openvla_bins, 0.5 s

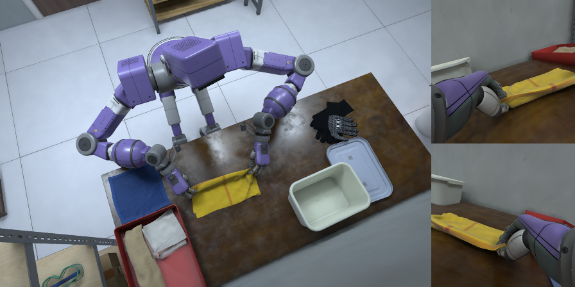R -95 195 1179, 47 42 78, 33 74 -59, 0, tips 16 41 123, 24 55 125, 7 55 124, -10 43 56. L 155 114 1209, -29 66 69, -29 -75 59, 0, tips 16 -43 122, 23 -56 125, 6 -55 124, -10 -44 56. Base. Camera 1200, 0 -35 -94

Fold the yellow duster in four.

126 123 131 127 127 129 0 128 128 128 128 128 128 128 127 128 128 128 128 126 124 131 127 130 127 0 128 128 128 128 128 128 128 128 128 128 128 128 128 128 128
